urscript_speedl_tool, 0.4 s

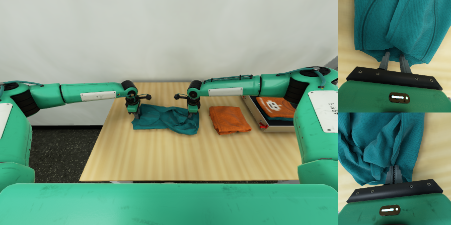R 132 567 448, 1 100 1, 3 -1 100, 2. L -204 573 456, 0 100 0, -2 0 -100, 30. Base. Head 0 50. Camera 587, 0 77 64, 100 0 0

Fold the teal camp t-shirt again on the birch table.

speedl(in_tool([-0.002, 0.002, -0.014, 0.01, 0.00, 0.00]), a=5) # right
rq_move(255) # right
speedl(in_tool([0.000, 0.000, 0.000, 0.00, 0.00, 0.00]), a=5) # left
rq_move(186) # left
set_base([0.000, 0.000, 0.000])
set_head([0.00, 0.00])
